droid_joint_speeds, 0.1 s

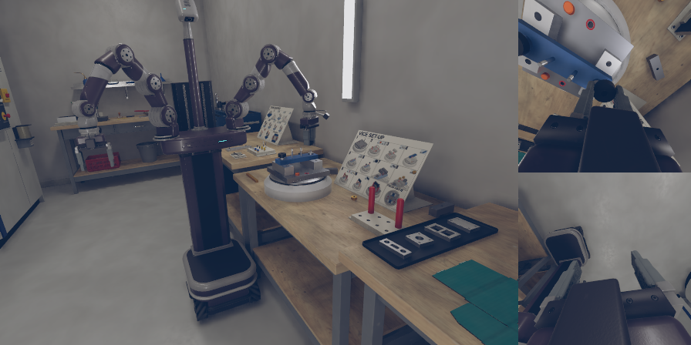R joints 54 18 14 110 0 38 -54, 269 -479 255, 0 0 -100, 0 -100 0, 94. L joints 49 41 -16 120 -1 35 155, 310 478 229, -1 0 -100, -40 92 0, 38. Torso joints 723. Base. Camera 1553 -272 537, -89 34 -30, 37 93 -6

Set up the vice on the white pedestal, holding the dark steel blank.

[0.00, 0.00, 0.00, 0.00, 0.00, 0.00, 0.00, 0.00, -0.10, 0.11, 0.06, -0.04, 0.03, -0.19, 0.40, 0.71, 0.000, 0.000, 0.000, 0.00]
